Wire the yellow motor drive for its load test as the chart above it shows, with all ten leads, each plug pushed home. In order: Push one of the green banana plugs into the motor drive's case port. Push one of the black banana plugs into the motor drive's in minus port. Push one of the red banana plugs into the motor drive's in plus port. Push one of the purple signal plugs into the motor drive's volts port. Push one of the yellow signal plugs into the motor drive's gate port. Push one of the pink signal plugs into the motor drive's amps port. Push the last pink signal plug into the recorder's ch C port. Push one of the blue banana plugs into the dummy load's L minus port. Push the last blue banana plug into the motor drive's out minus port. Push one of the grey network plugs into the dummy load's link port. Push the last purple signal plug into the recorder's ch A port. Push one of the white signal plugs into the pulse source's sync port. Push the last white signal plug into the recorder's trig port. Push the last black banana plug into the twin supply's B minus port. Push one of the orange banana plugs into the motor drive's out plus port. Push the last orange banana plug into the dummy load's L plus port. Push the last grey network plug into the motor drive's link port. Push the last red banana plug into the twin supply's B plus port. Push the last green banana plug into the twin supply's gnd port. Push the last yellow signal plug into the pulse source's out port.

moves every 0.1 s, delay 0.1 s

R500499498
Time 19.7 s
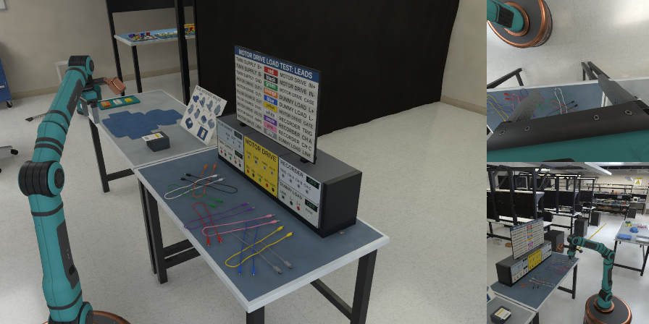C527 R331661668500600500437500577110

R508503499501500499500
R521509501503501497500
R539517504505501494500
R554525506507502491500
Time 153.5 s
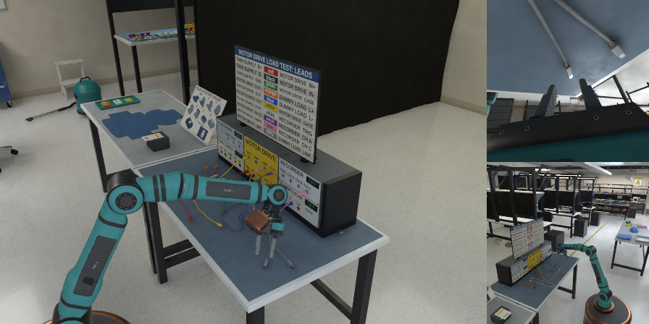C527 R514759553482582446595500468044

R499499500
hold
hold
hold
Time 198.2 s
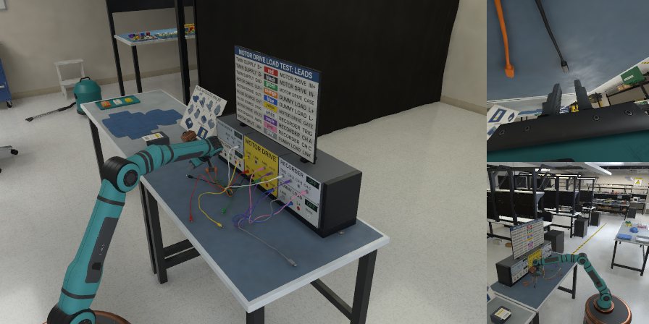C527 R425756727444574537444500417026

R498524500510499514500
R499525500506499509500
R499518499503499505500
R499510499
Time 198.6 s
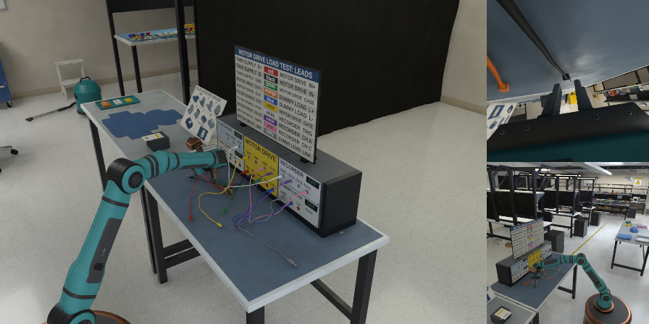C527 R424765728432559544445500416026

hold
R500500499500500500474
R500499499
hold
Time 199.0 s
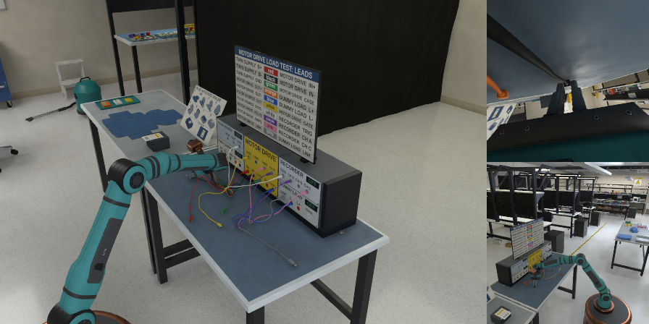C527 R424767728431557544446500416011

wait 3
R500484499
R500469499500501500500
R501448498500505500500
R501434498501510500500
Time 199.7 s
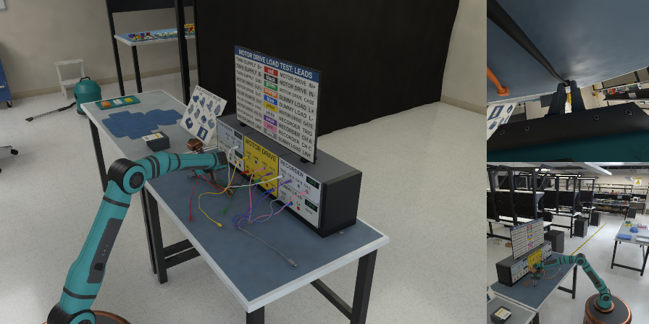C527 R424764728431558544446500416011

R503425498501516500500
R504426498501520500500
R505436497501524500500
R506450497501526500500
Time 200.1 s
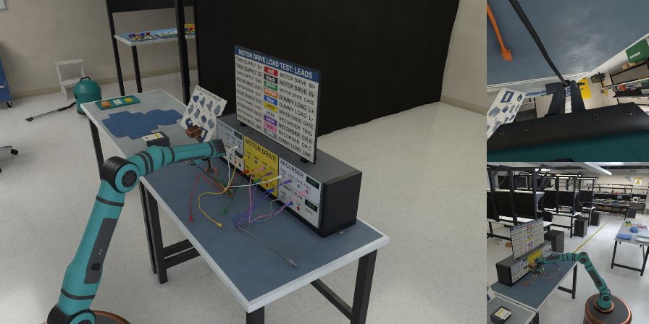C527 R425747728436558551437500422011

R506467496501527500500
R507480496501527500500
R507489495500528500500
R508494495500528499500
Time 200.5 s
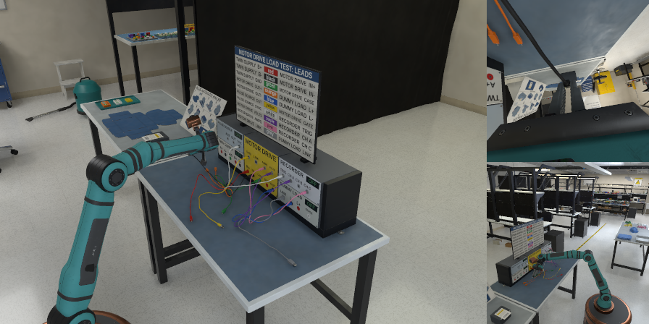C527 R427732727454557568417500444011

R507496495500528499500
R507497494500528499500
R507498494500528499500
R508498493500528499500
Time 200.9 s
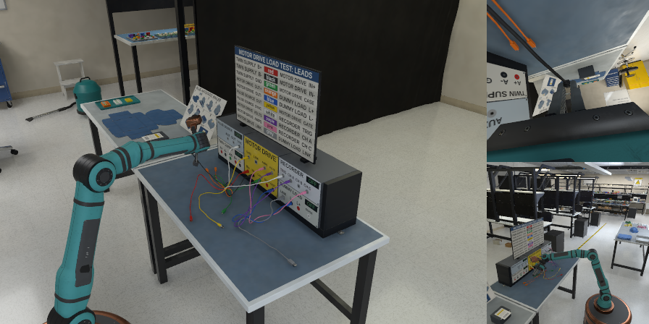C527 R429730726475557578405499470011

R508497493501528499500
R508498493500528499500
R508498492500528499500
R508498492500528499500
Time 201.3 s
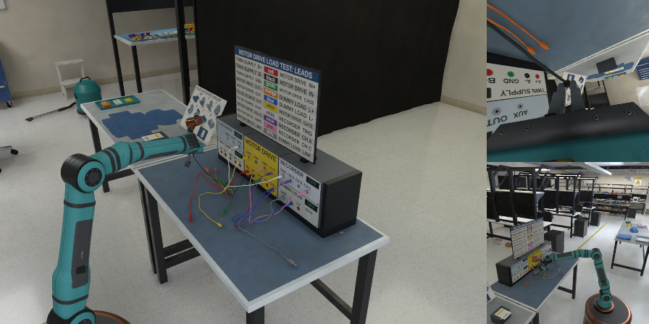C527 R431730725498557582400499498011

R508498491500528499500
R507498491500527499500
R507497491500526499500
R506497492500524499500
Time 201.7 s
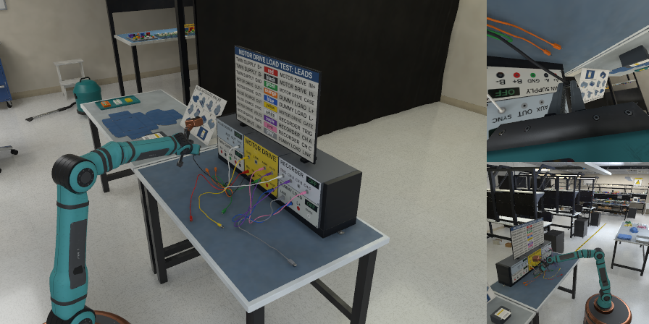C527 R434730722522557579404500527011

R506497492500523499500
R505497493501523499500
R505496492501523499500
R506495491501524500500
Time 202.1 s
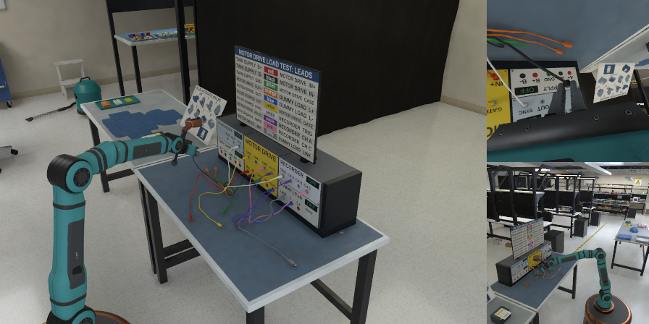C527 R436730720541557571413500550011

R507493490500526500500
R509490489501527499500
R512491490501527499500
R525501495501524499500
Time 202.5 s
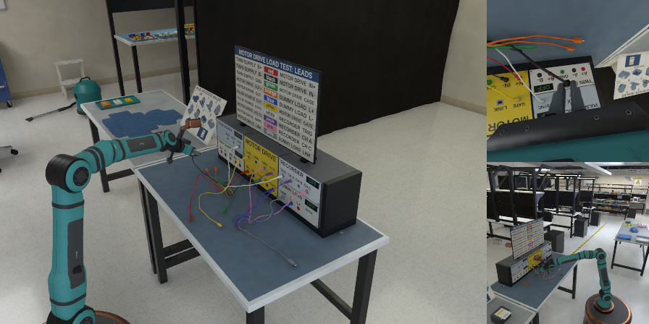C527 R438728718557558559429499570011

R540515501500519499500
R553530508
R560538511
R563541511500503499500
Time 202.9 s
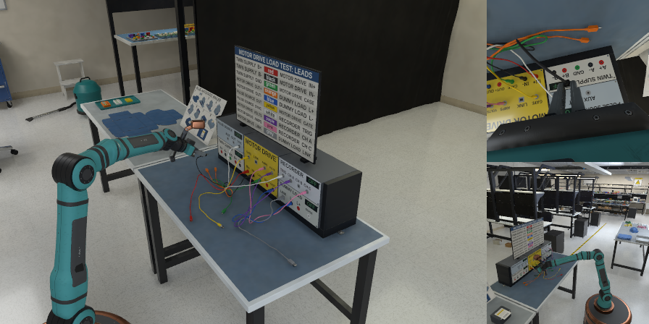C527 R447731718569557545445500584011

R564541508
R564538503
R562533499
R553524499
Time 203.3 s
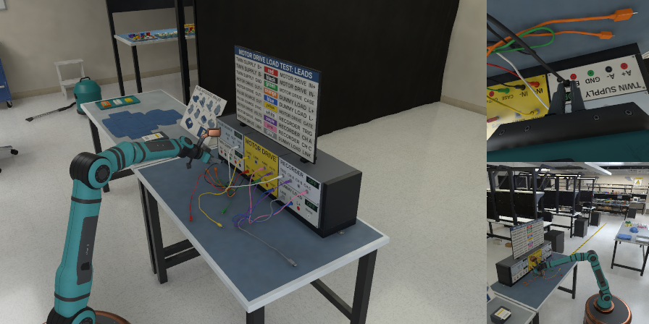C527 R466744722570557543447500585011

R542515502
R526507503
hold
hold
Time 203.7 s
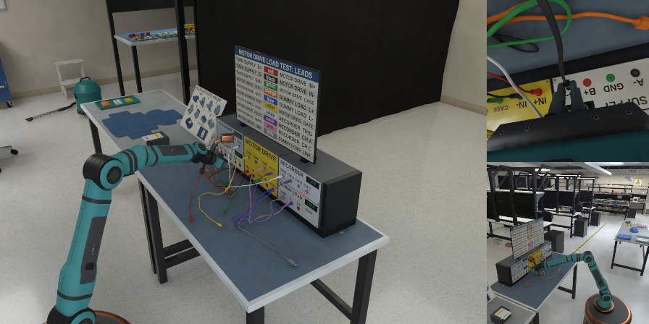C527 R481751723570557543447500585011

hold
hold
R503499501
R506499502
R508499504
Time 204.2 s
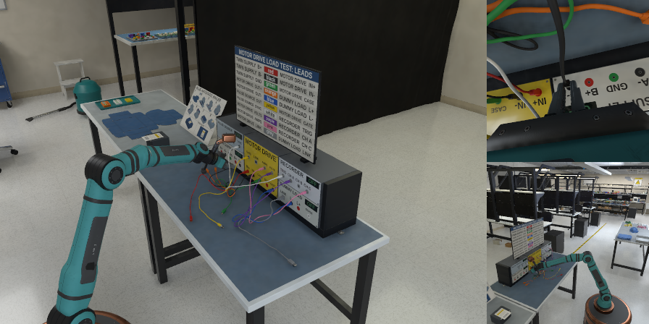C527 R482751723570556543448500585011

R508498504
R507497504
R507497503
R506499502
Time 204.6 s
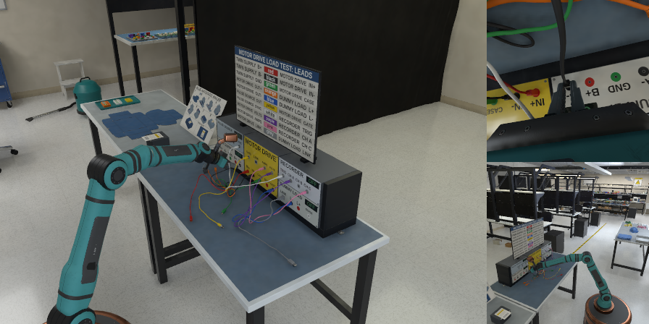C527 R484751724570556543448500585011

hold
hold
hold
hold
